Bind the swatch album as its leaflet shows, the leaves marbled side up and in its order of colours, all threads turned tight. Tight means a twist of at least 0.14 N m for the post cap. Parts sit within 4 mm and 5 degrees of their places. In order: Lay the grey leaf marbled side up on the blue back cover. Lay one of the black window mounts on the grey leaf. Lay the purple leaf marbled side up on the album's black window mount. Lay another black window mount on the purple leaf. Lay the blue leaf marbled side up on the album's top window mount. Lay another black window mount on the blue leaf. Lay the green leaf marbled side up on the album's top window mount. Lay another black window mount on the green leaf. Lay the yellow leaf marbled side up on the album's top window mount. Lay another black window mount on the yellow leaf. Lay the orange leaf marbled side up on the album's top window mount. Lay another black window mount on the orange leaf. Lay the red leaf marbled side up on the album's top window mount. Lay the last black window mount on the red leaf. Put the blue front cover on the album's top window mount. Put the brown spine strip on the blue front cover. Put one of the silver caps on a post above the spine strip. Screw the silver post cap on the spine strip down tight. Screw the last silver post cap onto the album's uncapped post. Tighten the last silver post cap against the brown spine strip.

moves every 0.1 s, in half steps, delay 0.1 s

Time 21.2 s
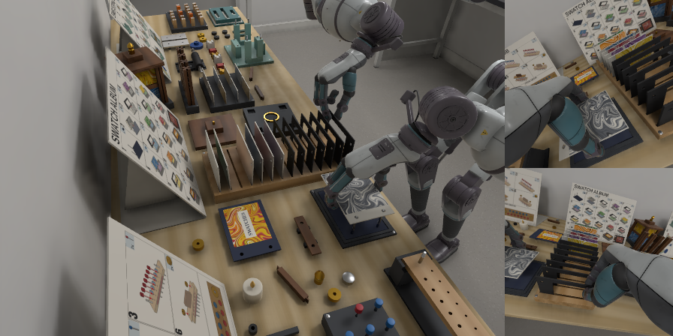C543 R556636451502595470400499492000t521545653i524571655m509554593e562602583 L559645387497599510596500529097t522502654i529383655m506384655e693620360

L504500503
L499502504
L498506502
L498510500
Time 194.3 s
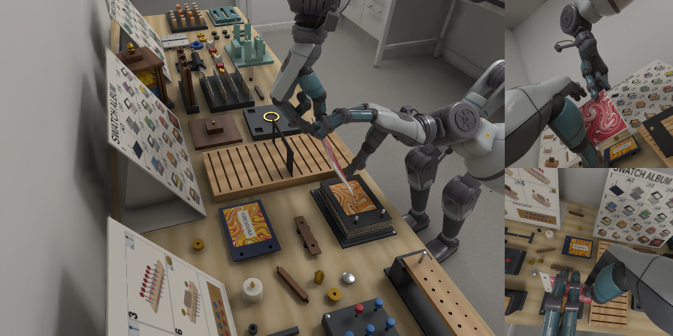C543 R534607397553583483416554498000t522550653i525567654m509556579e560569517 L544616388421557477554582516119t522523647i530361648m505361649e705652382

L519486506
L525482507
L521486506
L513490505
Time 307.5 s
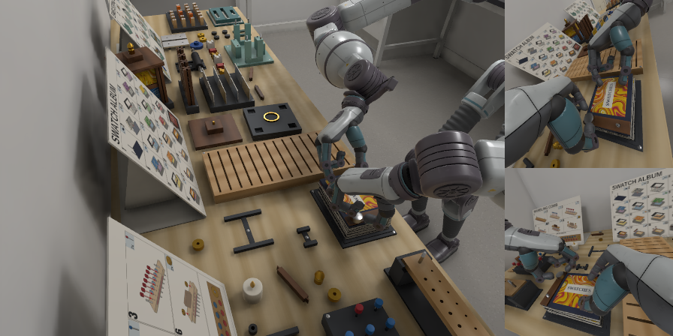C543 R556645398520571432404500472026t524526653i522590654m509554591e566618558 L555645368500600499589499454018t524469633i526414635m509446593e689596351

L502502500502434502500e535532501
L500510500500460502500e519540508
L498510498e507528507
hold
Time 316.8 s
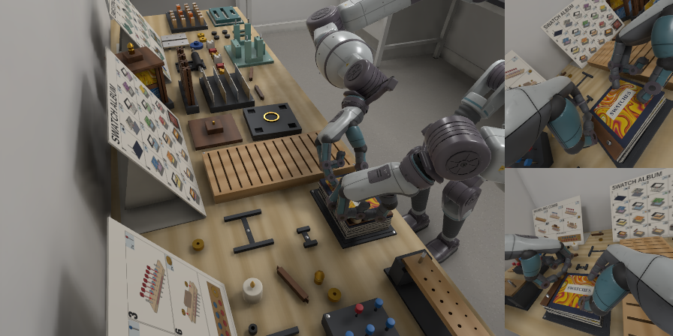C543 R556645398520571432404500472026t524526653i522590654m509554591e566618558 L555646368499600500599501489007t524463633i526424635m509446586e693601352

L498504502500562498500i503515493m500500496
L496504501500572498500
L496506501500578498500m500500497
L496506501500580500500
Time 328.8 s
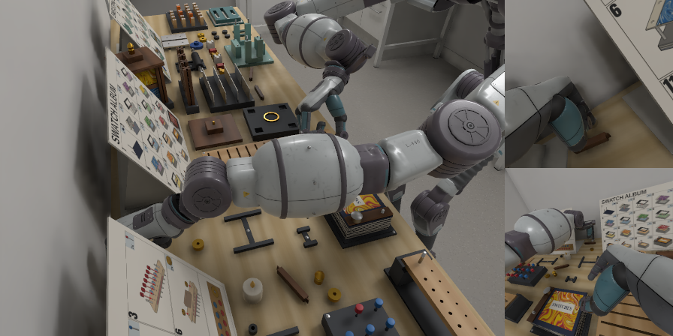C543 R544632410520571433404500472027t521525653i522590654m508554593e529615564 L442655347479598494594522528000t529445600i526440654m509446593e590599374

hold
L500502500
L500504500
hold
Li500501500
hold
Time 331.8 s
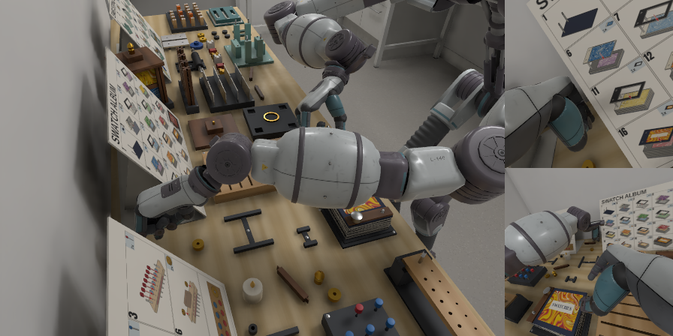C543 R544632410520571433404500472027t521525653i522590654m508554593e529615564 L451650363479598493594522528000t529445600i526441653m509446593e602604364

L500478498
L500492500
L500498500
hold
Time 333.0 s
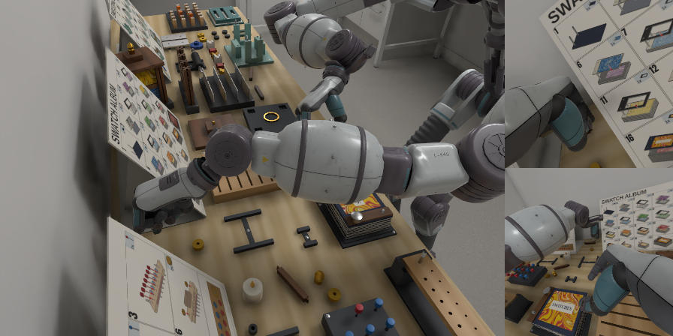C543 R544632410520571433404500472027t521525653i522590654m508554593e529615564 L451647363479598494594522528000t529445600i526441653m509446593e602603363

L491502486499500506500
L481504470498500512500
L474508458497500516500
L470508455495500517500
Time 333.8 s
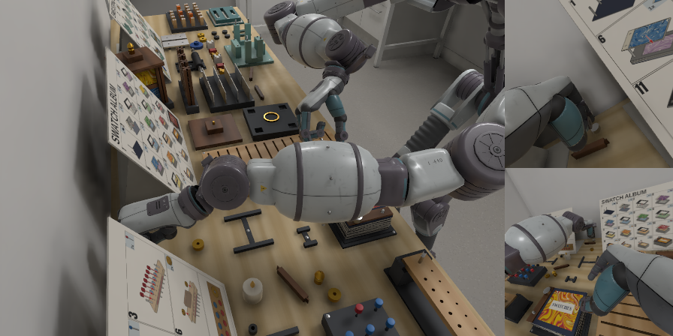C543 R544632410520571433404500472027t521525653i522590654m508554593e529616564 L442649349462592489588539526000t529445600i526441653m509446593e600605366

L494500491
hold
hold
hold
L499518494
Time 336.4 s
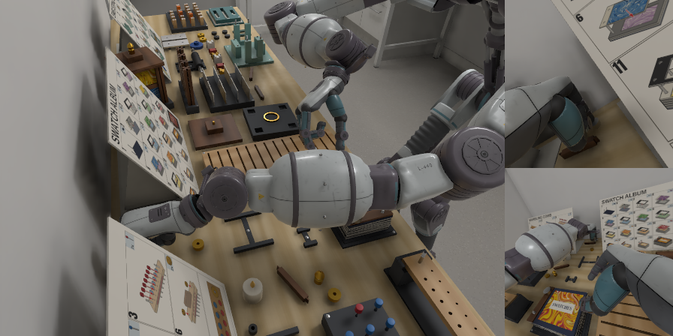C543 R544632410520571433404500472027t521525653i522590654m508554593e529616564 L440655354460591488587542526000t529445600i526440654m509446593e599610370

L502506531i501504499e504506501
L508506530e509508496
L515506527i500502499e516512491
L520506524i500502499
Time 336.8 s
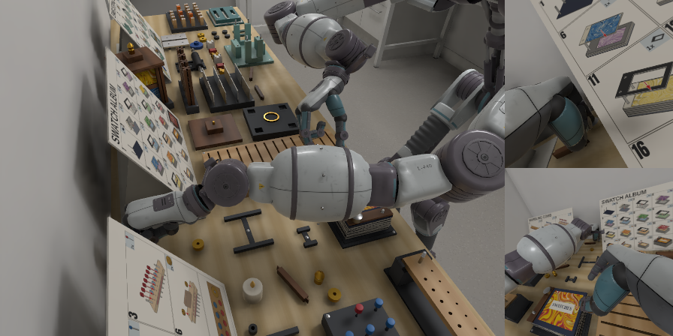C543 R544632410520571433404500472027t521525653i522590654m508554593e529615564 L442655360460591488587542526000t529445600i526440654m509446593e601612369

L523506517
L526506511i501504499
L529506510i501504499
L529506508
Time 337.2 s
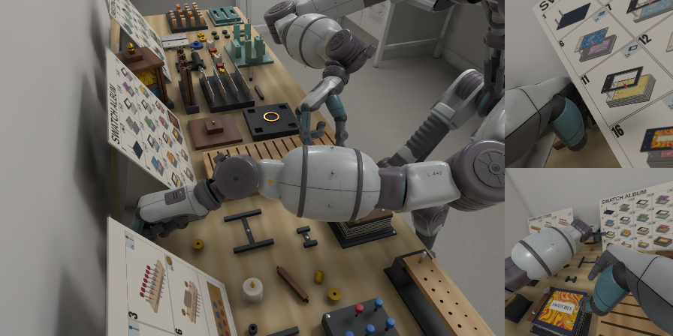C543 R544632410520571433404500472027t521525653i522590654m508554593e529615565 L447655363460591488587542526000t529445600i526439654m509446593e606615366

L527506505i500504498
L521506506
L512498502
L504490501502500498500i500502499
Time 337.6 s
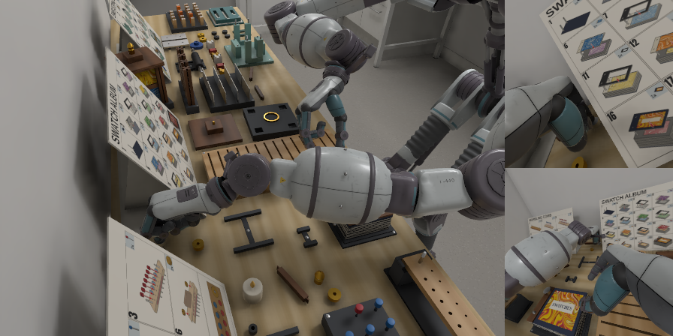C543 R544632410520571433404500472027t521525653i522590654m508554593e529615565 L451655364460591488587542526000t529446600i526441653m509446593e610617363

L500478498504500491500
L499468496505502483500i500499500
L497472495507504475500i500498501
L497486493508504471500
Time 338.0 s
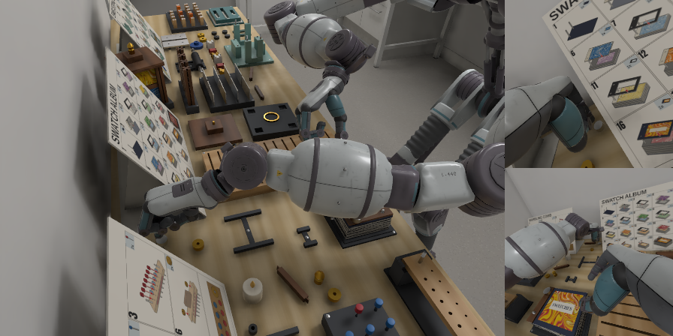C543 R544631410520571433404500472027t521525653i522590654m508554593e529615564 L452650363470595492592531526000t529446600i526441653m509446593e606610362

L497490493508502471500i500499500e457446514
L498492491507502473500
L499492496506502481500
L500498498502502488500
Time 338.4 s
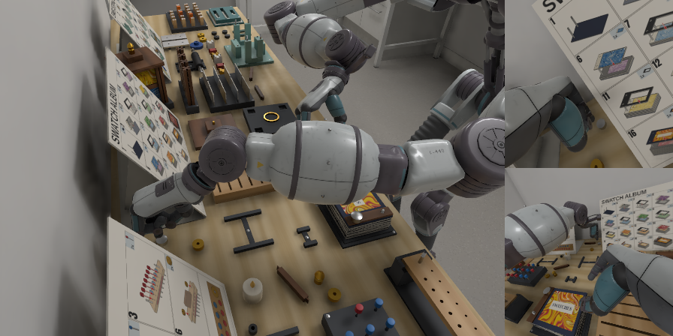C543 R544632410520571433404500472027t521525653i522590654m508554593e529615564 L452649362488599498596512525000t529446600i526441653m509446593e598600366

hold
hold
hold
Lt501499502i499495501
Lt500500518i497478505
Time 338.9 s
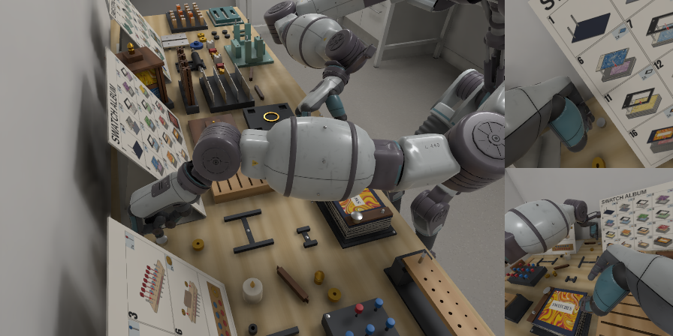C543 R544632410520571433404500472027t521525653i522590654m508554593e529615564 L452649362490600498596510525000t529446600i526441653m509446593e597600366

L500500500t496520545i495454505
Lt493554549i497442499
Lt494561530
Lt497544507i500472494
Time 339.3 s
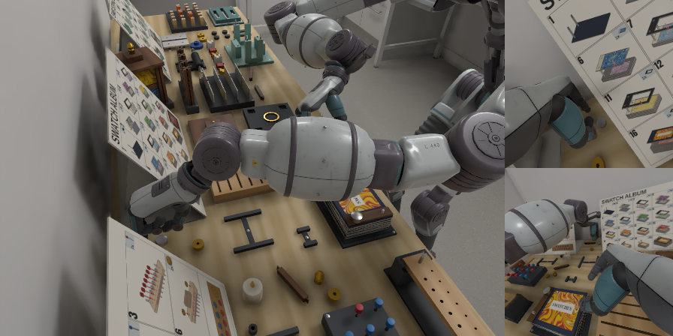C543 R544632410520571433404500472027t521525653i522590654m508554593e529615564 L452649362490600498596510525056t523493654i522386657m509446593e597600366

Lt499521498
hold
Lt499504499
hold
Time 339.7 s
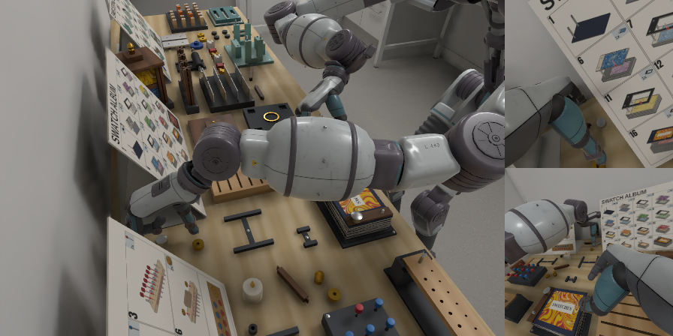C543 R544632410520571433404500472027t521525653i522590654m508554593e529615564 L452649362490600498596510525084t522514652i522374654m509446593e597600366

L500502500t500493501i500504500
L500506502500498498500t500489502i500508501
L497508504501498496500t500489501i500509500
L497508504t500490500i500506498
L498508502500500498500t500490500
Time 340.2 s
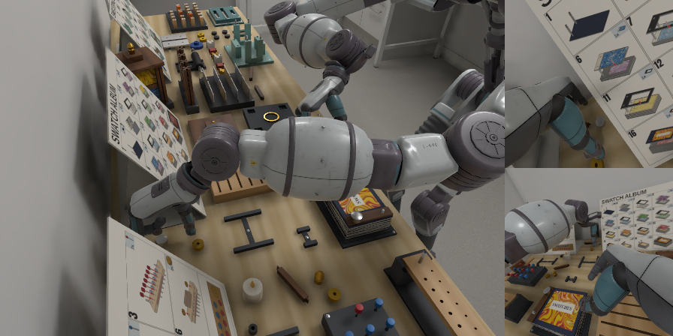C543 R544632410520571433404500472027t521525653i522590654m508554593e529615564 L452650363492600498596508526066t522502654i522386656m509446593e596600368

L498508502500500498500t499490500i499504499
L497506504501500496500t500491499i500507500
L499506504t500490494i500510496
L500508502500500498500t502490488i501510490
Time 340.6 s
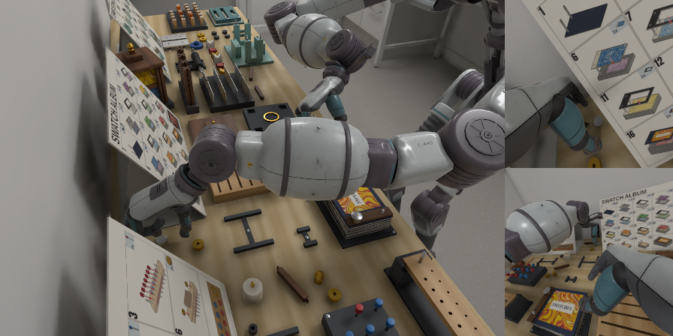C543 R544632410520571433404500472027t521525653i522590654m508554593e529615564 L452652363494600499596506526049t522489653i522394654m509446593e594599369

L498508502500498498500t502490483i502509485
L498508502500498498500t502494487i503508486
L498506502500500498500t501494492i502509491
L500506502500500498500t500493497i501504497
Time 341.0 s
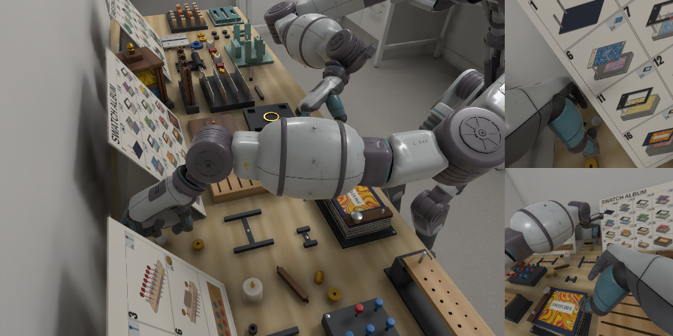C543 R544632410520571433404500472027t521525653i522590654m508554593e529615564 L451654364496600499596504526030t524477635i525408637m509446593e593600371

L500504502500500498500t500496498i500503499
L500504502500500498500i500503500
L498504502
L498504502500500498500t500501500i500501500
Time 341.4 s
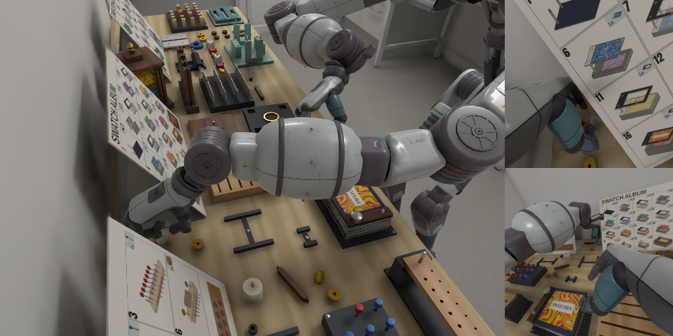C543 R544632410520571433404500472027t521525653i522590654m508554593e529615564 L451655364497600499596503526022t524472633i525413635m509446593e592599372

L500504502t500497500i500502499m500500499
L500502502t500499501i500500499m500500499
L500504500500500498500t500499500i500501500
L500504500i500499501m500500501
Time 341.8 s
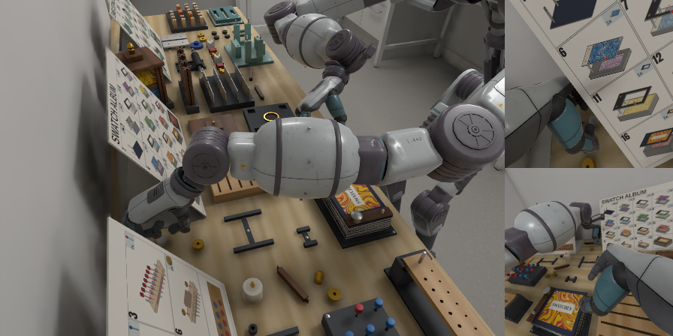C543 R544632410520571433404500472027t521525653i522590654m508554593e529615564 L451655364498600500596502526020t524471633i525414634m509446592e592599373

L500504502
hold
hold
L498500500
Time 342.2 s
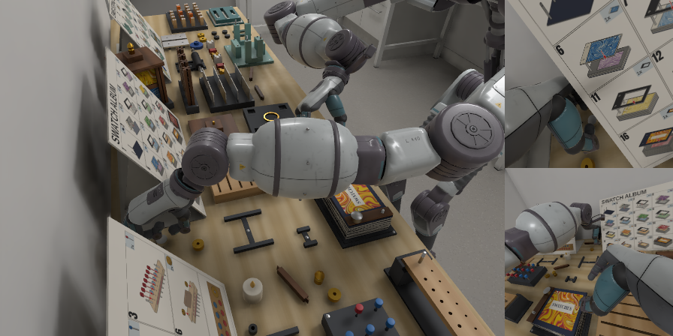C543 R544632410520571433404500472027t521525653i522590654m508554593e529615564 L451656365499600500596501526021t524471633i525413635m509446593e591599373

hold
L500500500
L500510500500498498500
L500528498
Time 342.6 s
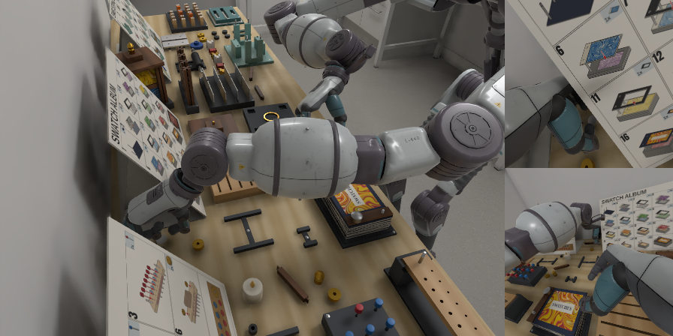C543 R544632410520571433404500472027t521525653i522590654m508554593e529615564 L451657364499600500596501527021t524471633i525413635m509446593e591600374

L498536500500500500500
L498530500
L500518500
hold
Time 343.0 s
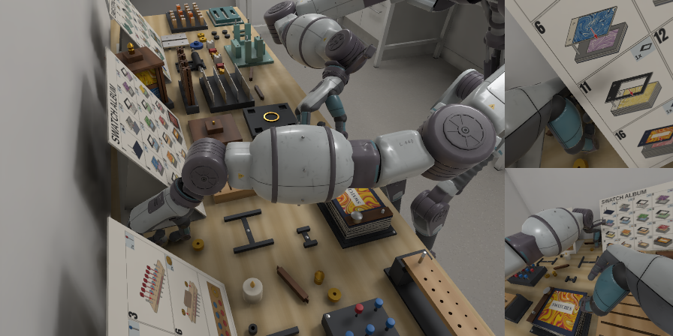C543 R544632410520571433404500472027t521525653i522590654m508554593e529615564 L450662364499600500596501527021t524471633i525414635m509446593e590602376

hold
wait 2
Lt500497500i500503500
Lt500495500i500504500
Li501504500
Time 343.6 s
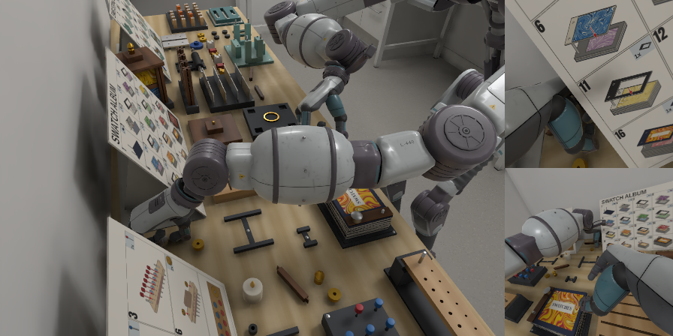C543 R544632410520571433404500472027t521525653i522590654m508554593e529615564 L451662365499600500596501527019t524469633i525415635m509446593e591602376

Li501504501
Lt500498500i500504501
Li500504501
L500506498t500498500i500504501
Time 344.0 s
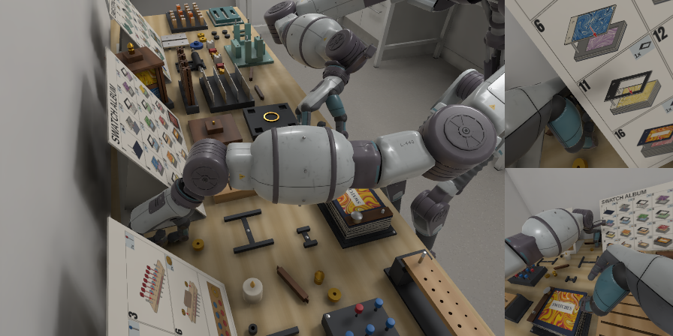C543 R544632410520571433404500472027t521525653i522590654m508554593e529615564 L451662365499600500596501527012t524465633i526420635m509446593e591602376

Lt500497500i501504501
Lt500501500i500500501m500500499
Lt500498499i500501499m500500497
Lm500501496
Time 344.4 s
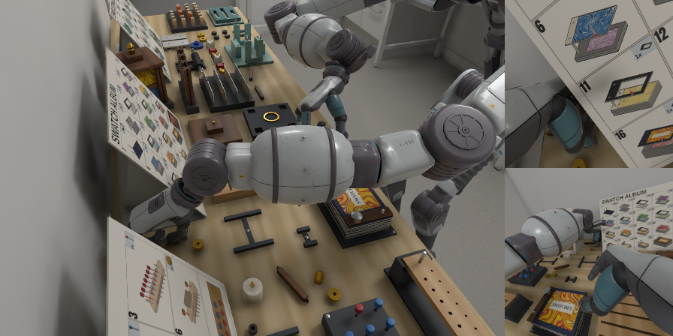C543 R544632410520571433404500472027t521525653i522590654m508554593e529615564 L450662364499600500596501527011t524465633i527422635m509445593e590602376

Lt500496499i500503499m500500496
Lm500500496
Lm500500496
Lm500500496
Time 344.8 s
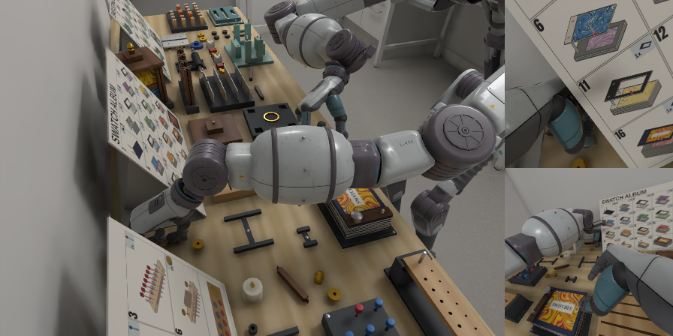C543 R544632410520571433404500472027t521525653i522590654m508554593e529615564 L450663364499600500596501527009t524464633i526423634m509446587e590602376

L502498498m500500496
L502488498
L511466498m500499497
L527440497e530480453
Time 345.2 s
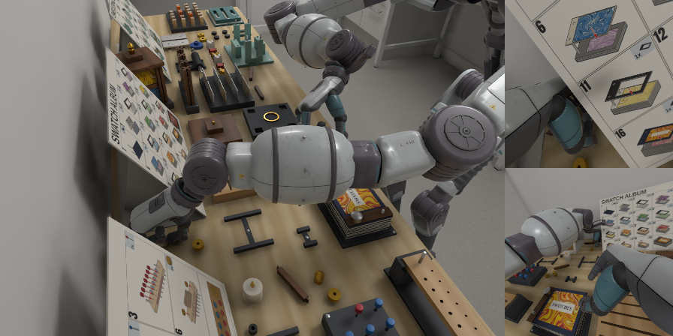C543 R544632410520571433404500472027t521525653i522590654m508554593e529615564 L451659364499600500596501527009t524464633i526422635m509445582e592601374

L549428497500498500500
L570430497502496498500
L586446498502494498500
L598466501502490498500
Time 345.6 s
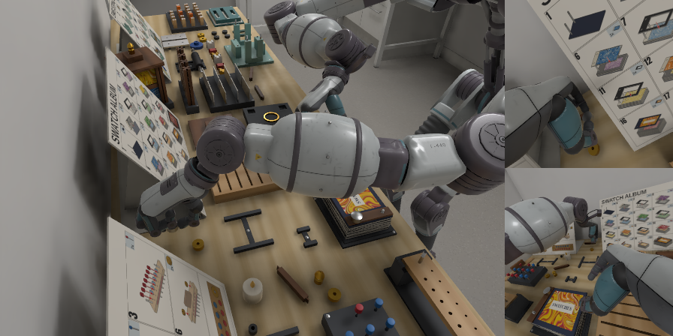C543 R544631410520571433404500472027t521525653i522590654m508554593e529615565 L463646364499600499596502529010t524464633i526423635m509445581e605599358

R510508490 L607484505502488498500e584510435
R526518470 L607488505502488498500e585506441
R542530453 L609492505503488496500e583506449
R552538443 L609492505503488496500e582504455
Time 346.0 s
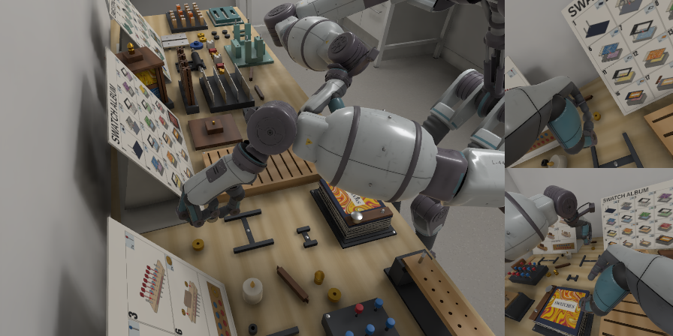C543 R548634406520571433404500472027t521525653i522590654m508554593e530620557 L486642365498600499593502538010t524464633i526423635m509445581e625602345

R544542452 L607492505501488496500e581502459
R523540474 L607490505501488496500e581500463
R507534493498500502500 L609492507503488496500e582498465
R502526502 L607490507500488498500e580492469
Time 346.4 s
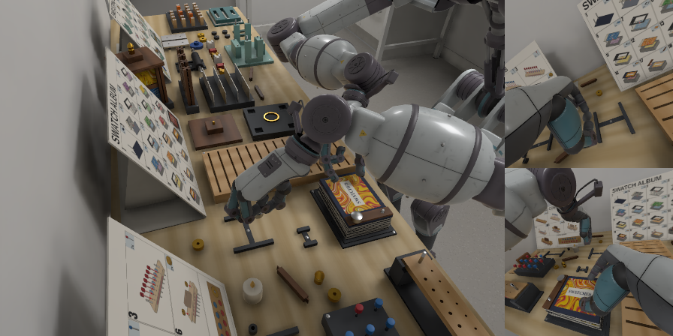C543 R555643398520571433404500472027t521525653i522590654m508554593e533627550 L509640366498600500589502546010t524464633i526423635m509445581e643602337

R500518502 L607490505501488496500e581490471
L607490503503488496500e580488475
L607494503503488496500e582486477
Rt497500500i499501500 L607494503501488496500e582482479
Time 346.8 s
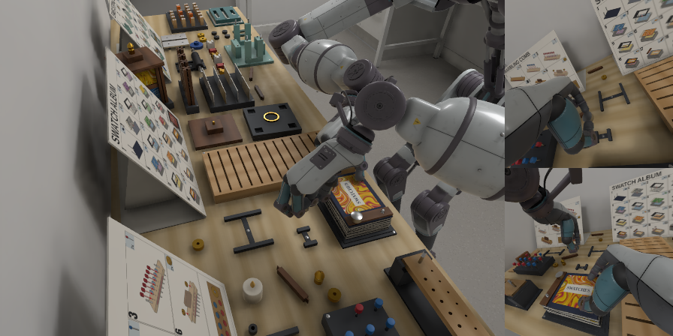C543 R555645398520570432404500472027t524525653i522590654m508554593e533627551 L533637367498600500584502554010t524464633i526423635m509445581e662600331

Rt496500500 L607490505501486496500e579478483
L607490505500486498500e582476486
L607492505502488498500e586470488
Rt495500501 L607494503503488496500e587466491
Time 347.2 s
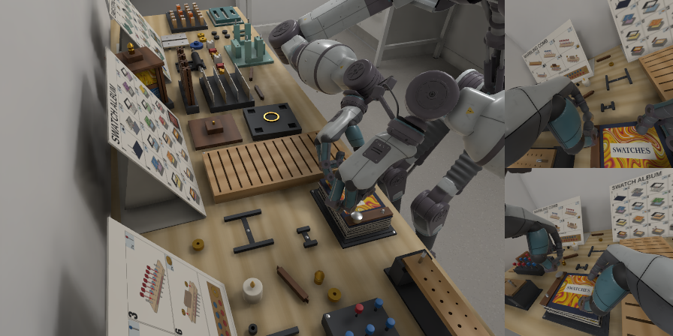C543 R555645398520570432404500472027t523525653i522590654m508554593e533628551 L556635369498600499578502562010t524464633i526423635m509445581e681594328

Ri499501501 L593506502501490496500
Rt494499500 L569532501501492496500
L538546501
L515542499500498498500
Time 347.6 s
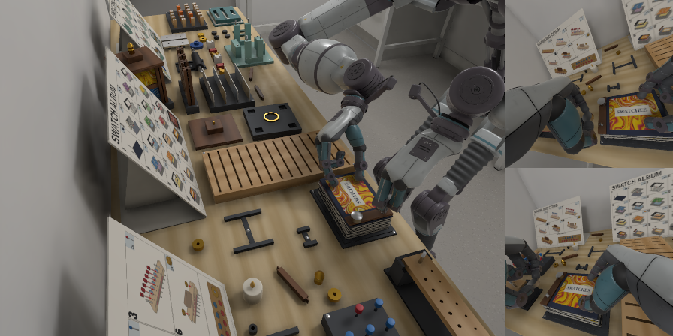C543 R556645398520570432404500472026t523526654i522591655m508554593e533628551 L575639370499600500574501567010t524464633i526423635m509445581e694591327

Rt494498500i499501500 L502528498
Rt493499500
L498504500
Rt493499499
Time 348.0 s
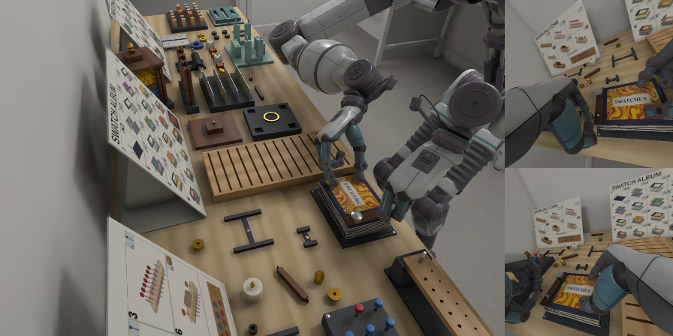C543 R555645398520570432404500472026t523526654i522591655m508554593e533628551 L575643370499600500574501568010t524464633i526423635m509445581e695592328

Ri499501499
Rt493498499
Rt492498500
Rt492498500
hold
L498502498
hold
Rt491498499
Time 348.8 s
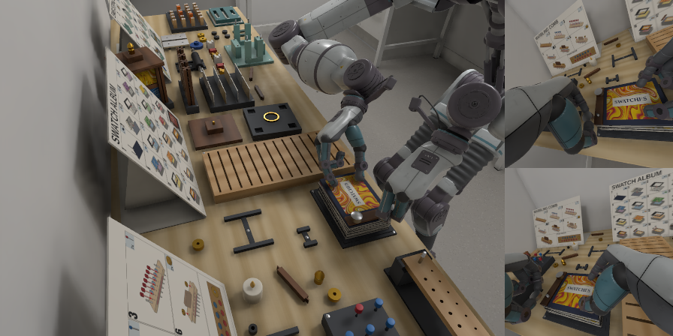C543 R555645398520570432404500472027t522525653i522591654m508554593e533628551 L575644369499600500574501568010t524464633i526423635m509445581e695592328

Ri499500501
L498500500
hold
L488500508
R498510500502500500500t491498500 L481500515
Rt491498500 L481500515
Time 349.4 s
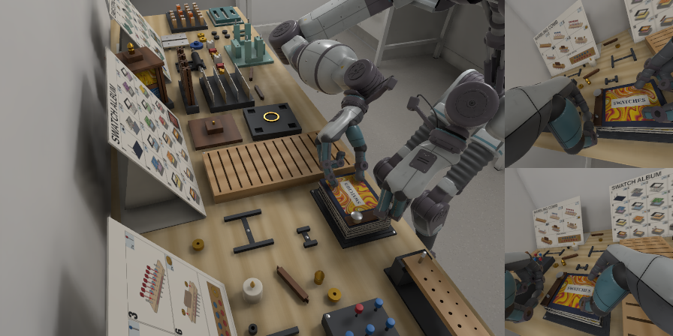C543 R555644398520570432404500472027t522525653i522591655m508554593e533628550 L573643371499600500574501568010t524464633i526423635m509445581e692594328

L484502511
L491504504
Ri499501499 L498508502
L500510500
